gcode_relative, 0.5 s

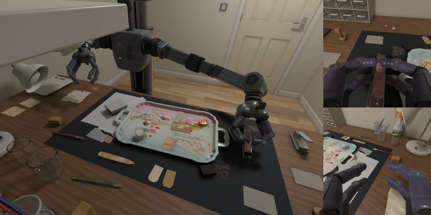R 648 67 143, 71 41 -57, 50 -87 0, 53, tips 22 -36 176, 22 36 176, -22 36 176, -22 -36 176. L 708 878 50, 79 7 -61, 9 -100 0, 5, tips 22 14 152, 22 -10 153, -22 -13 154, -22 15 155. Camera 1192 692 506, -76 -27 -59, -35 94 3

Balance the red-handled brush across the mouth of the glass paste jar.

T1 G91 G1 X0.0 Y-0.2 Z0.0
T2 G91 G1 X8.0 Y-55.9 Z53.3 A0.0 B0.0 C0.0 S0.0
